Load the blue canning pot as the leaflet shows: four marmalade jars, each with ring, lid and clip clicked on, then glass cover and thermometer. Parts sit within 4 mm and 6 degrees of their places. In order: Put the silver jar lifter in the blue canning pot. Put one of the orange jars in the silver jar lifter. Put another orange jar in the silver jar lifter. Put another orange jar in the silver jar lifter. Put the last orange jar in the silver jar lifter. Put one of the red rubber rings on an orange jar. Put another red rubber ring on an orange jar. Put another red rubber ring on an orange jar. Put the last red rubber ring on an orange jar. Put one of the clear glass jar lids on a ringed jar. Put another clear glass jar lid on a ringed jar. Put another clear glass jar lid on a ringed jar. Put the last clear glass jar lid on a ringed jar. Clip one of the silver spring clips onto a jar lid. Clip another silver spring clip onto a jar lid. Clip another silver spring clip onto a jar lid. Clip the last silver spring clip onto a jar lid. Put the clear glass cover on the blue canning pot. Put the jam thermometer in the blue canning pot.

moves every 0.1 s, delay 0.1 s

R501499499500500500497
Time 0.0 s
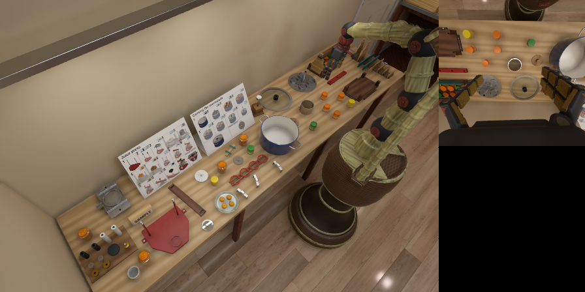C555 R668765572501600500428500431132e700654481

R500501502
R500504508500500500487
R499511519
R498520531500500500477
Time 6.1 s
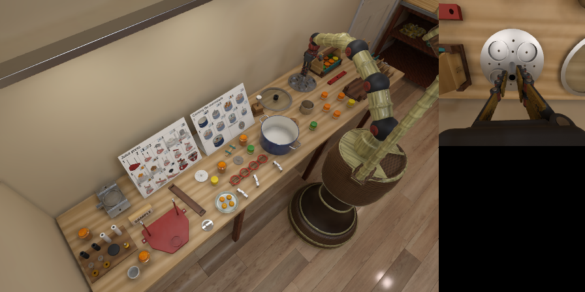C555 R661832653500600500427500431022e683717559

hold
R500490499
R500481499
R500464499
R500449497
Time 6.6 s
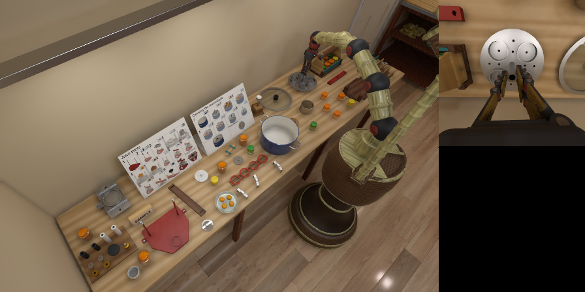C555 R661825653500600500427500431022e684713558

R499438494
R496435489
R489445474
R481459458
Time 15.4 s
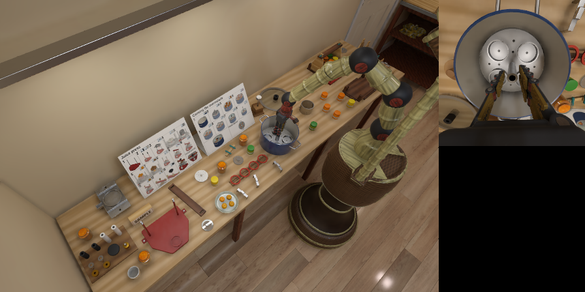C555 R594831513500600500431500428036e652677487

R501482500
R499467500
R495456499500499500508
R477454497500496500500
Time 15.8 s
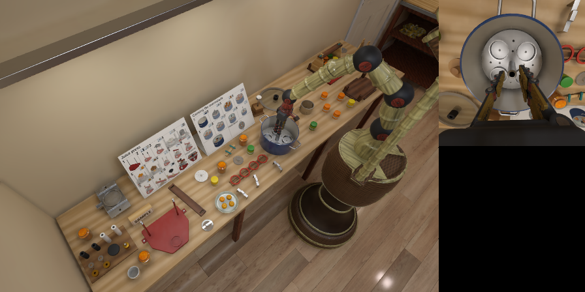C555 R594821513500600500431500428036e658671483

R458462495500493500518
R443478493500490500500
R437492493500489500524
R435499492500489500500
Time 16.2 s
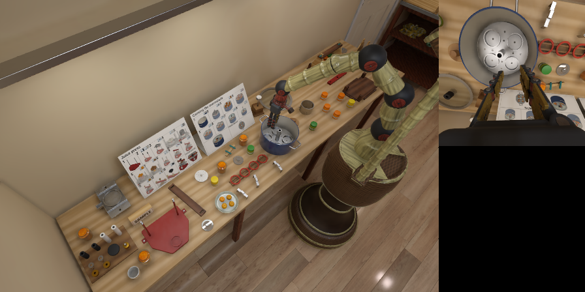C555 R574808511500600500439500420049e649674482

R436501492500490500521
R440509493500489501500
R446521494500488502509
R464535495500490502500
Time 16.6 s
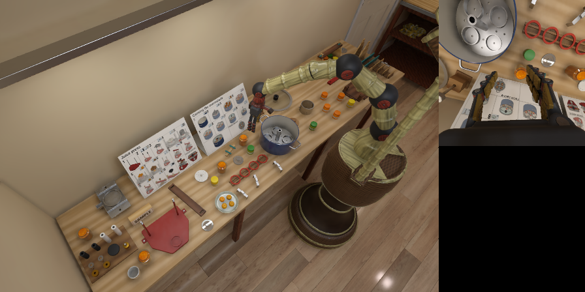C555 R547812508501600500453501412075e630689483

R481541497500494502500
R494534499
R500520500
R502508500
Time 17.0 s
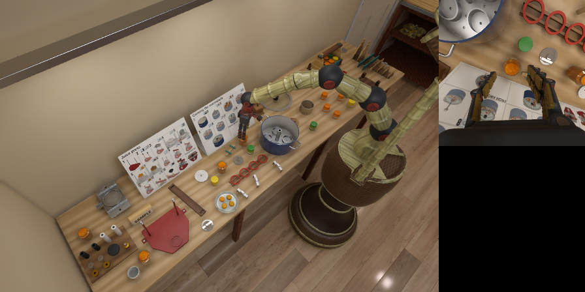C555 R538827507501600500460501408078e623698484

hold
hold
R500504501
R501510502
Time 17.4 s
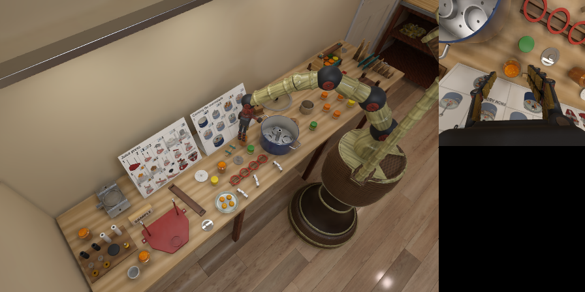C555 R538829507500600501460500408078e622699484

R501516501
R501518500
R502517500
R502512500
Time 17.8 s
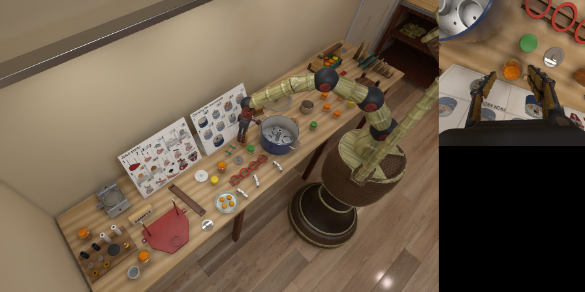C555 R538837507500600500460500408078e620704485

R502505500
hold
hold
R502498500500500500460
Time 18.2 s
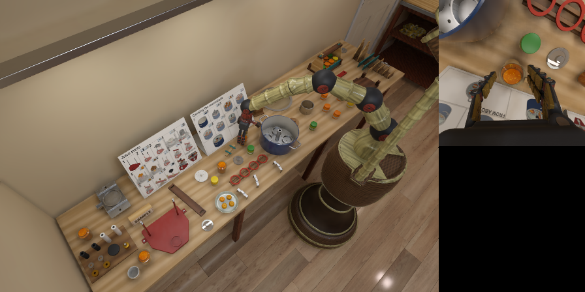C555 R538839507500600500460500408078e619704485

R502498500500500500460
R501498500500500500460
hold
R501498500500500500460
R502498500500500500460
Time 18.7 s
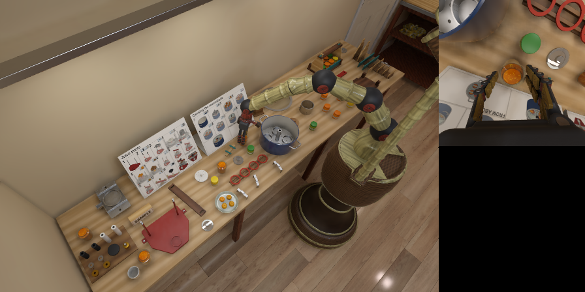C555 R538839507500600500460500408063e619705485

R502498500500500500460
R502498500500500500490
R502498500500500500490
R502498500500500500490
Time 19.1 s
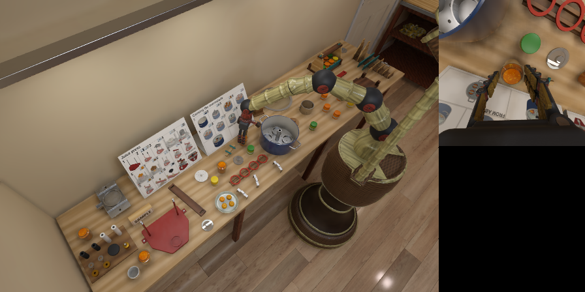C555 R538839507500600500460500408062e619704485

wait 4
R502492500
R502484500
R500469500
R501455499
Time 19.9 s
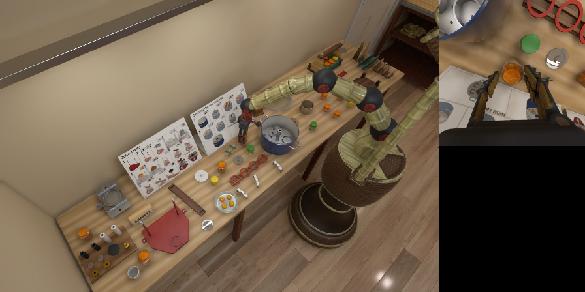C555 R538835507500600500460500408062e621701485

R501443499
R502437500
R505436501
R511438502500499500500
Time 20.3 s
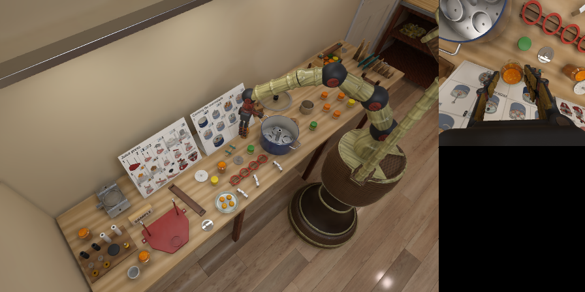C555 R539812507500600501460500408062e630689482

R523443504500494500500
R536451506500489500500
R549465509500487499500
R557480510500486499500
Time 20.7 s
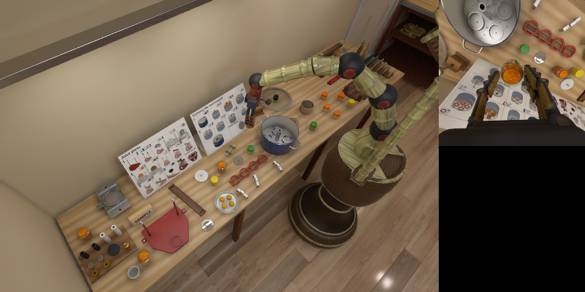C555 R550790509499600501470500404062e646674481

R559497511500486499500
R556511510500486499500
R541532507
R524548504500497499500
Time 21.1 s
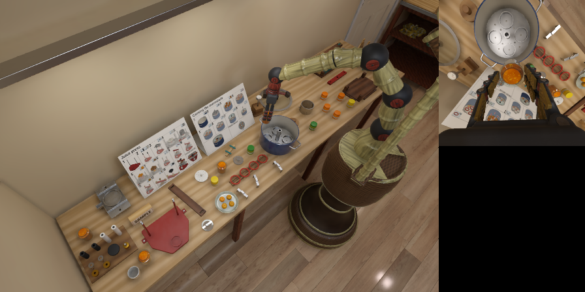C555 R574792514499600500490500400062e658668481

R509558502
R503558501
R502552500
R503542499
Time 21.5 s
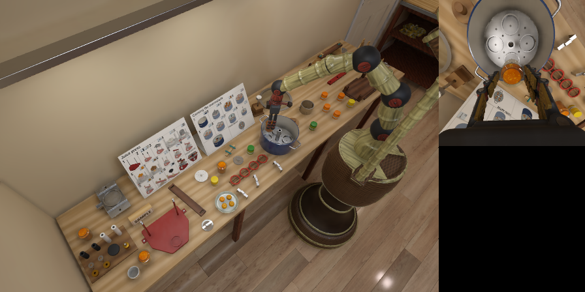C555 R577820514501600500491500400062e648678486

R503528499
R502516500
R501505500
R501500500
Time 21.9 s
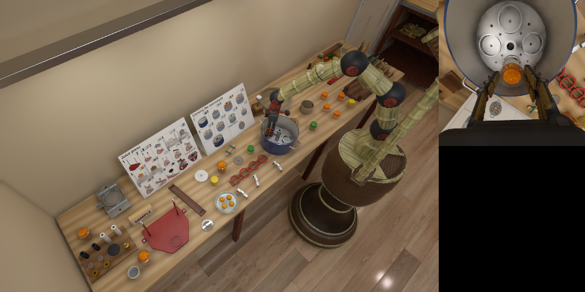C555 R578829514500600500491500400062e644682487

hold
hold
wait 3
R502498500
R504499500
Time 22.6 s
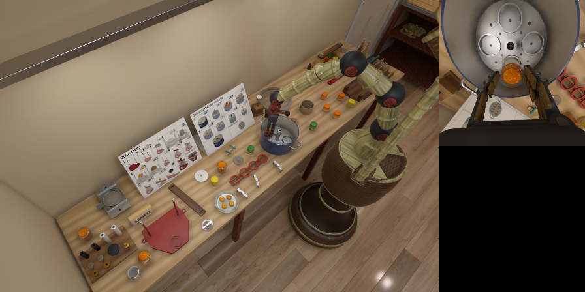C555 R578830514500600500491500400062e644682487

R504500500
R503502500
R502503500
R501503500
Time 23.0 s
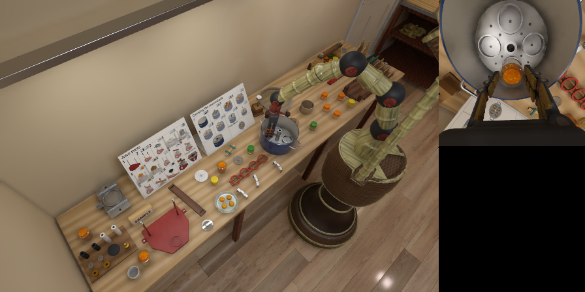C555 R579832514500600500491500400062e643683488

R501502500
R501502499
R501502500
R501502500
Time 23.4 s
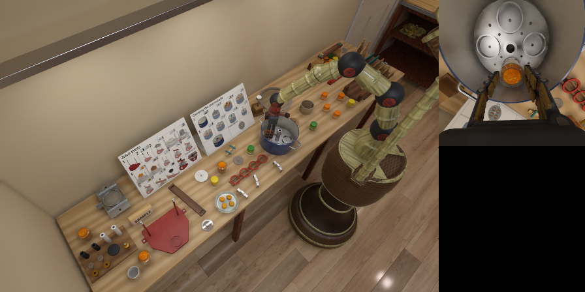C555 R578834514500600500491500400062e642684488

R501502500
R501502500
R502502500
R502502500
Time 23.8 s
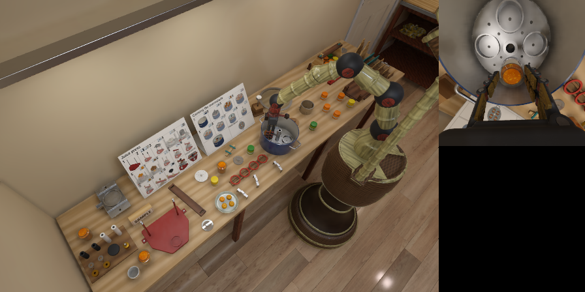C555 R578836514500600500491500400062e641685488

R502501500
R501499500
hold
Re492502502
hold
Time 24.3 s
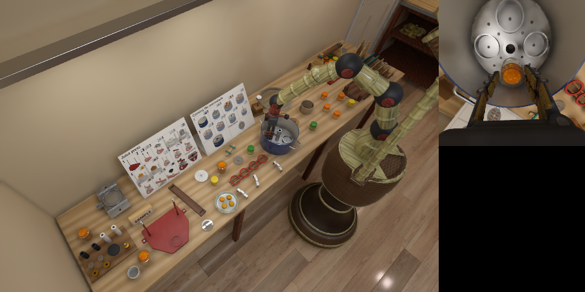C555 R578836514500600500491500400062e641686489

hold
hold
R502497500
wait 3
R501498500500500500514
hold
hold
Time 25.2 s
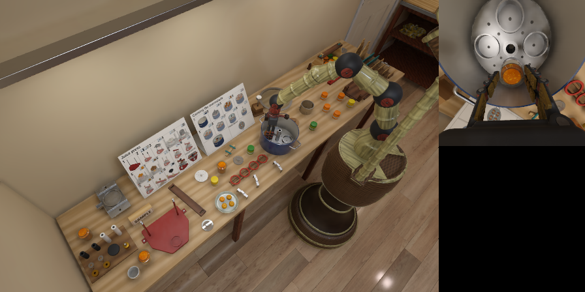C555 R578836514500600500491500400062e641685489

hold
hold
hold
hold
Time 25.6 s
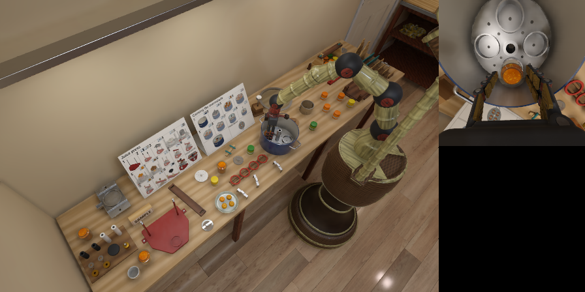C555 R578836514500600500491500400076e641685489

hold
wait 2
R502492500
R502483499
R501468499
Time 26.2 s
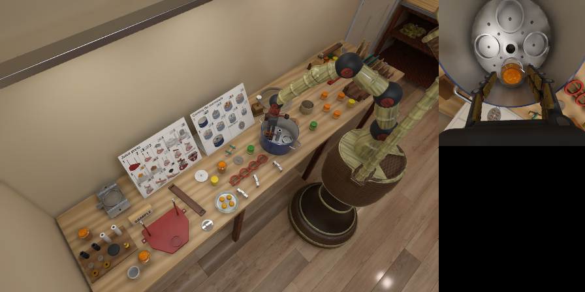C555 R578835514500600500491500400076e642684488

R501454499
R495443495
R487442489500498500500
R471456477500492499500
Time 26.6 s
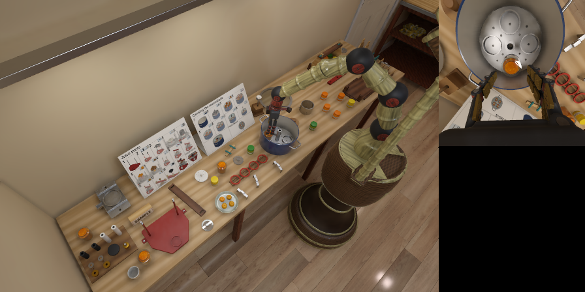C555 R576812512499600501492501400076e651674483

R458475466500486499500
R450491460499484499500
R448498459499484500500
R450502460500484500500
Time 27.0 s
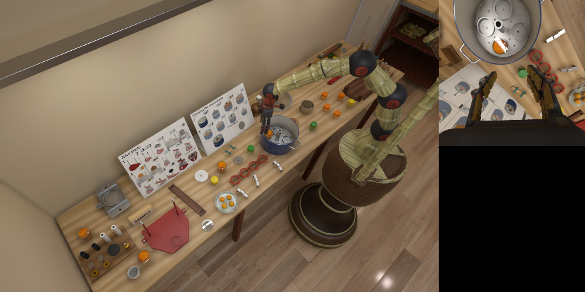C555 R558806499501600500511500401076e641678476

R451503459500484501500
R451506459499485501500
R451509460499485501500
R450511460499485501500
